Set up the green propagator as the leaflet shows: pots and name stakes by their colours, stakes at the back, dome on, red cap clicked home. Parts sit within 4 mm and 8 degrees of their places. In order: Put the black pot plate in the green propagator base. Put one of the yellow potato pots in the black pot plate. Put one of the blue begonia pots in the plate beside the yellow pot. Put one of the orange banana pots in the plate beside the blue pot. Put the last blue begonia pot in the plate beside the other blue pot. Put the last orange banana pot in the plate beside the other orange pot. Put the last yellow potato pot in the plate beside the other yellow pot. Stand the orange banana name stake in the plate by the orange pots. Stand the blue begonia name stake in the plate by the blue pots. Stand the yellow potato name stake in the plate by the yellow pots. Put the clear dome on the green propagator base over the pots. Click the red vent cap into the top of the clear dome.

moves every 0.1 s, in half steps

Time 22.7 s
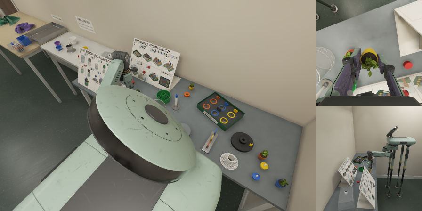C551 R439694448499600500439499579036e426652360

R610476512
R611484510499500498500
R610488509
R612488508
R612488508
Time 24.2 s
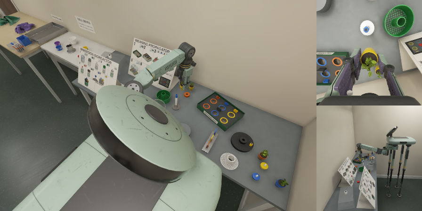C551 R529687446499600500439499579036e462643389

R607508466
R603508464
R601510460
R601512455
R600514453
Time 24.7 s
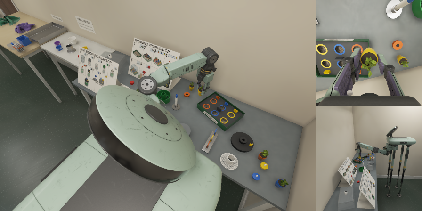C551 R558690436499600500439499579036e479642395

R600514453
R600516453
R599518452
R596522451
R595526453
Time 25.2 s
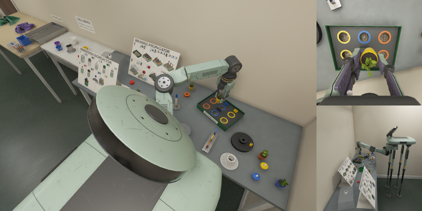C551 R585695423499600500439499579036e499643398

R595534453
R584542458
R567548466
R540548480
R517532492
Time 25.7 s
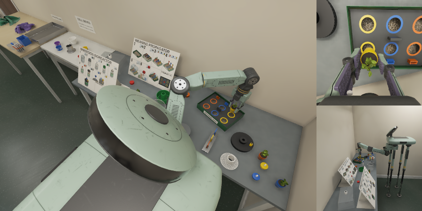C551 R605706413499600500439499579036e516648399

R506514498
hold
hold
hold
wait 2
R498498501
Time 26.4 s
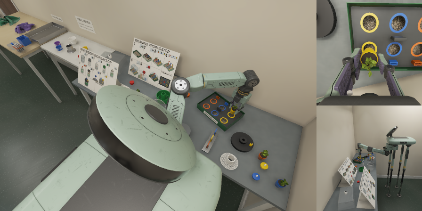C551 R605708412499600500439500579036e516649399

hold
hold
hold
R500516500500502500500
R499530498
R499532498
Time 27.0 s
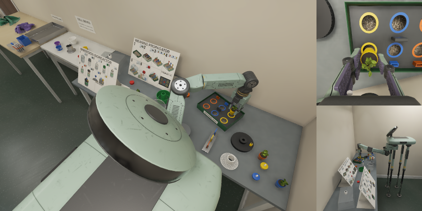C551 R605711412499600500439500580036e516650399

R500528500
R500524500
R500524500
R500522500
R500518500
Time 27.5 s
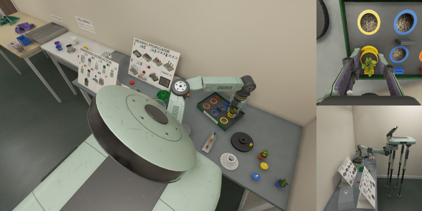C551 R605718412499600500439500580036e516653400

R500510500
R500504500502500499513
hold
hold
R500500500
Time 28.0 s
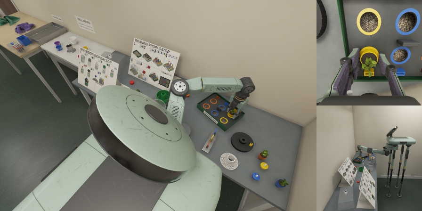C551 R605719412500600501439499580046e516654401

hold
hold
R500496500
R500474500
R498448501500500500507
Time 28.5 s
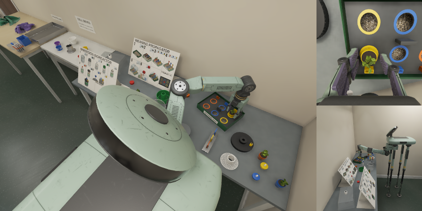C551 R605716412500600501439499580049e516653400

R490422503
R476410508
R448422517
R422440527
R406456532
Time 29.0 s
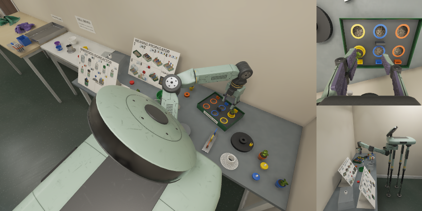C551 R592696417500600501439500580056e506643398

R402468533
R399478532498500501500
R397486534
R398488535
R396490535
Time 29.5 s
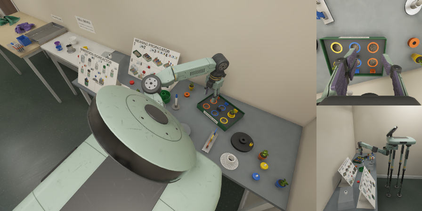C551 R564690426500600500440500580056e482641395

R399490532
R397490534
R400492534
R397494536
R398494535
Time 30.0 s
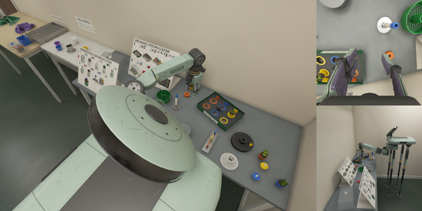C551 R536688435500600500440500580056e462642389

R397494534
R397500534
R399506532
R400508534
R396508535
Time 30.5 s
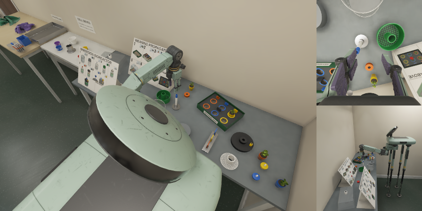C551 R508689444500600500440500580056e448645381

R397510534
R397512534
R398514535
R398514535
R397514534
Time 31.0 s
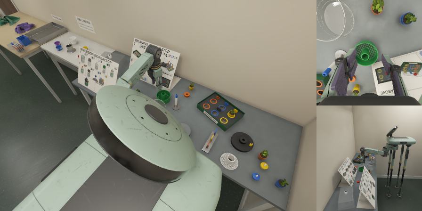C551 R480692453500600500440500580056e439649376

R399516532
R399520532
R402524533
R408532531
R418540528
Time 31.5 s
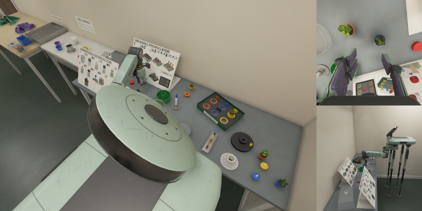C551 R454699462500600500440500580056e436654375

R440542521
R467540513
R491522505
R498508501
hold
hold
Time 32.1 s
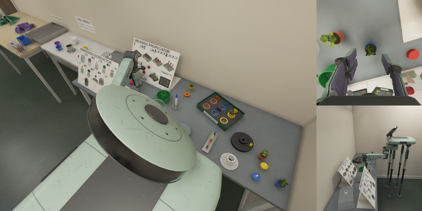C551 R447706464500600500440500580056e436658375

R497512502
R494526505
R495538504
R498544501
R500546500
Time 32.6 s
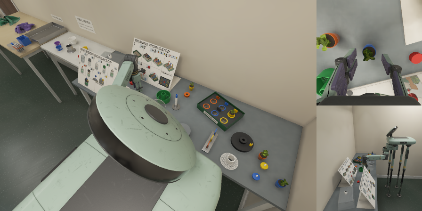C551 R446713465500600500440500580056e435662376

R501546502
R500540500
R500528500
R500512500
hold
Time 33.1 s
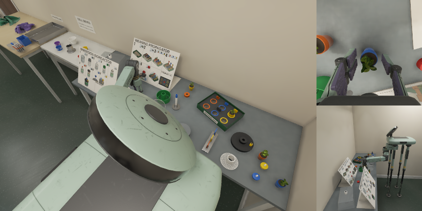C551 R446722465500600500439500580056e434666375

hold
R502500499499500498478
hold
R500500500
hold
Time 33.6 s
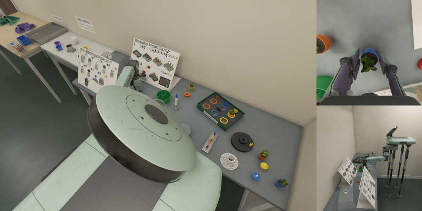C551 R446722465500600500440501580039e434666376

hold
hold
R500486500
R500460500501500502497
R504432502
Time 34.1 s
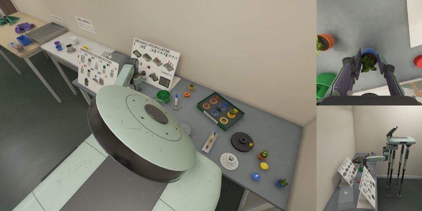C551 R446717465500600500440500580036e434665376

R511410501
R536414505
R573436512
R597466518
R609484520
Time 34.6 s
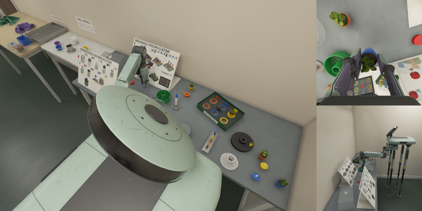C551 R463700468500600500440500580036e442655380

R611494516
R611498513
R613500509
R611500503
R612500498
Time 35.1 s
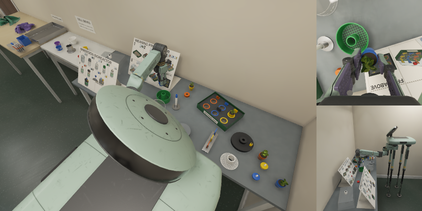C551 R494699470499600500440500580036e454654389

R608500493
R609500487
R609500482
R607500478
R607500476
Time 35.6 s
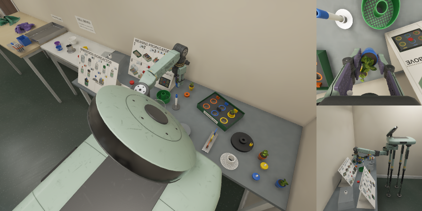C551 R523699466499600500440499580036e467653395

R605500472
R606500467
R606500461
R601500460
R603500456
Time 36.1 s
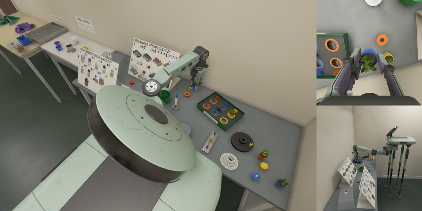C551 R552699456499600500439499580036e481652399

R599500452
R596498444
R592498439
R591500435499500498500
R590504433e551508504
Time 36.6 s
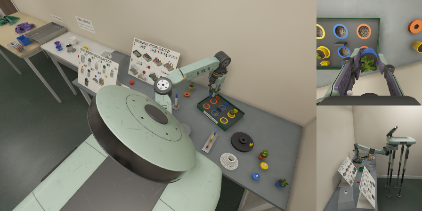C551 R577699440500600500439500579036e496651401

R582512437e550508502
R578524438e548508501
R562532450e538510501
R538538471e522518503
R519532485
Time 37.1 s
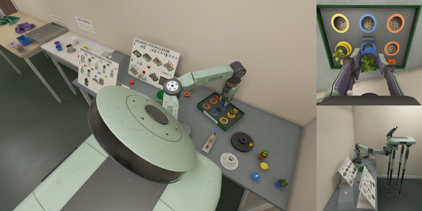C551 R593707427500600500439500579036e507654402

R506516495
hold
hold
R498512501
R496526501502500499500
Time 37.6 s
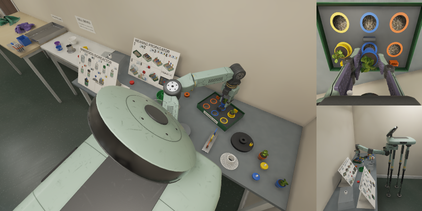C551 R594710427500600500439500580036e507655402

R496532501
R500528500
R500524500
R500522500
R500520500
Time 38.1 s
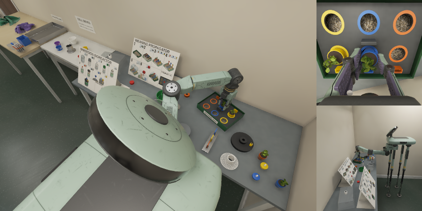C551 R593717427500600500439500579036e506658403

R500518500
R500510500
R500504500500498500513
R500500500
hold
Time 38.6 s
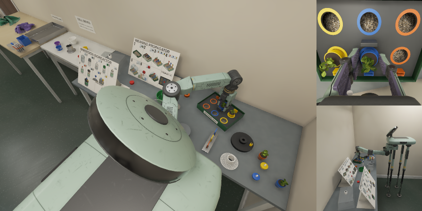C551 R594719427500600501439500579047e506660403

hold
R500494500
R500474500
R498448501500502500507
R488422501500504500500
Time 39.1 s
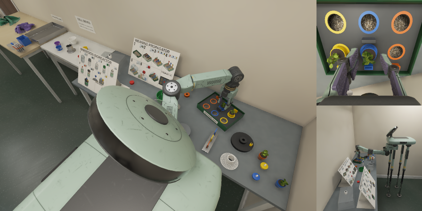C551 R593711427501600501440500580051e506657403

R471410502500508500500
R445420504500518500500
R422438507498528501500
R410460508498534501500
R408474508498536501500
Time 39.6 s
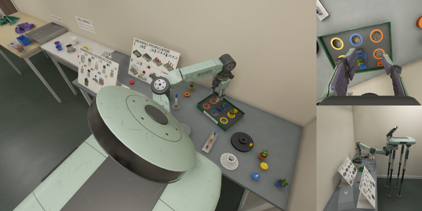C551 R575694429501600500459500591056e493649400

R406482509500538500500
R409486509500538500500
R408488508498538501500
R408490508498538501500
R406494509500538503500
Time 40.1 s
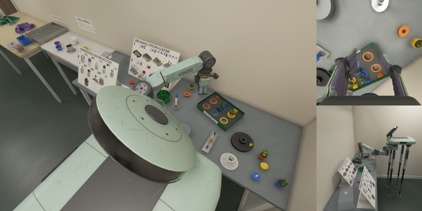C551 R550690431501600500494500600056e471650396

R406494509500538503500
R406496509498538501500e430494465
R408498508500536500500e431490460
R405500507500536500500
R408502508498538501500e441500459
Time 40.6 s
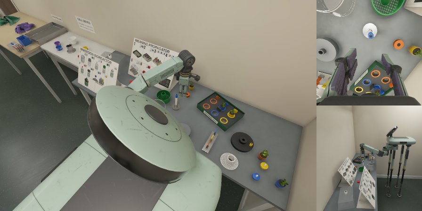C551 R524690433501600500528500596056e452651386

R406504509498538501500e446490456
R408502508501538502500e447500457
R408506508500538500500e450512461
R408508508498538501500e455498454
R406510509500538503500e460496455
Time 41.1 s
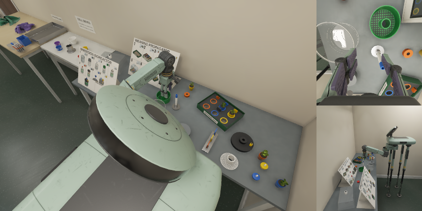C551 R498691435500600500561500579056e437651374

R408510508501538502500e462510461
R410512508500538500500e463520465
R409514509500538500500e468498459
R408518508500536500500e472496461
R408522508500536500500e473512465
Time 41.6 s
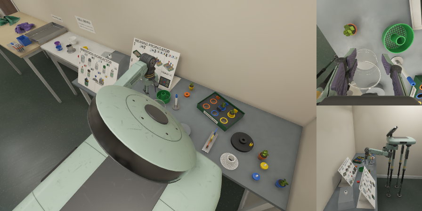C551 R473695437501600500584499554056e428652363

R410530508500532500500e475528474
R415538507500526503500e477530477
R441542505500516503500
R467540503501508502500
R487522503
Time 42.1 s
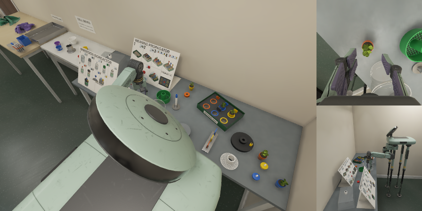C551 R457705439500600500592500538056e422660357

R496508501
R500500500
hold
R500502500
R497514502
R494528502
